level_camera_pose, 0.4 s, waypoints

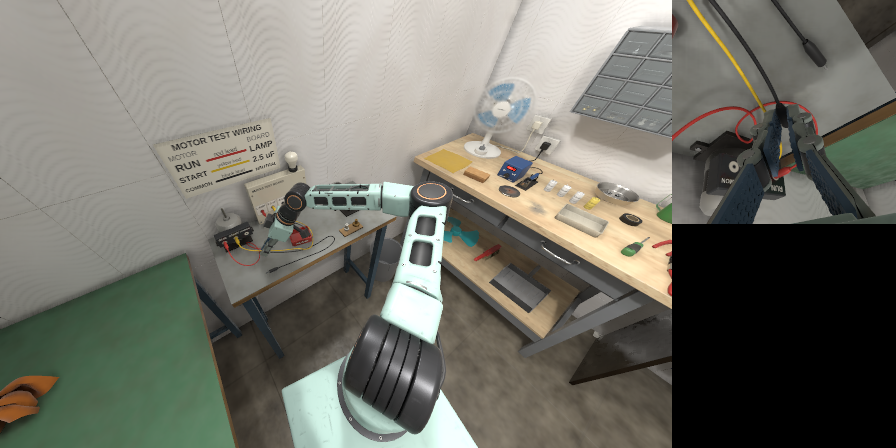R -257 648 502, -53 85 -3, 7 1 -100, 10. Camera 718, 0 72 70, 100 0 0
R436662376447585497507501400010

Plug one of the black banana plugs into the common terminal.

R431660377451585520463500407000
